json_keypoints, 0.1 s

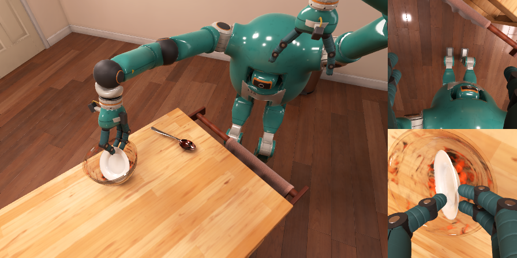R 735 -369 1014, 29 -2 -96, -96 5 -29, 13, tips 0 -16 145, 12 15 146, -12 14 146. L 431 88 1223, 0 0 -100, 0 -100 0, 126, tips 0 75 145, 12 -74 147, -12 -74 147. Camera 1056 21 1593, -61 -25 -75, -35 94 -2
{"right": {"points": [700.6, -365.6, 1129.2, 751.1, -369.4, 1019.1, 719.4, -367.7, 1009.5], "thumb": [0.0, -15.6, 145.0], "index": [11.5, 14.9, 146.2], "middle": [-11.5, 14.4, 146.2]}, "left": {"points": [430.6, 88.0, 1342.8, 430.7, 14.8, 1222.9, 430.6, 160.9, 1222.8], "thumb": [0.0, 75.1, 145.4], "index": [11.5, -74.1, 146.5], "middle": [-11.5, -74.1, 146.5]}}

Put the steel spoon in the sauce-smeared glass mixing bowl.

{"right": {"points": [696.9, -365.0, 1131.1, 747.5, -368.8, 1021.1, 716.0, -367.1, 1011.5], "thumb": [0.0, -15.3, 145.1], "index": [11.5, 14.4, 146.0], "middle": [-11.5, 14.3, 146.1]}}
